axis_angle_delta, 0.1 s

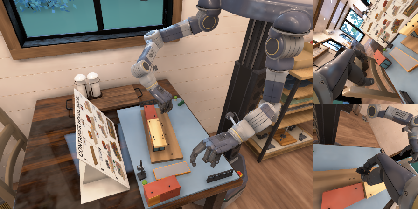R 439 -69 145, -2 -1 -100, -55 84 0, 8, tips 15 34 124, 24 57 125, 6 57 125, -10 42 56, -22 42 51. L 522 296 177, 43 9 -90, -84 39 -37, 68, tips 16 -5 125, 24 -88 126, 6 -88 126, -10 -40 66, -22 -39 59. Base. Camera 919 585 787, -44 -66 -61, -84 55 1

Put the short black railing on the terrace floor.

right position: 2.3 2.3 0.5; rotation: 0.00 -0.03 -1.00 13.5; gripper: 0.0; thumb: 0.1 1.1 -0.3; index: -0.1 -0.5 -0.2; middle: 0.0 -0.5 -0.3; ring: 0.0 0.0 0.0; little: 0.0 0.0 0.0
left position: 0.0 0.0 0.0; rotation: -0.99 0.08 -0.08 0.1; thumb: 0.0 0.1 0.0; index: 0.0 0.0 0.0; middle: 0.0 -0.1 0.0; ring: 0.0 0.0 0.0; little: 0.0 0.0 0.0
base: 0.0 0.0 0.0
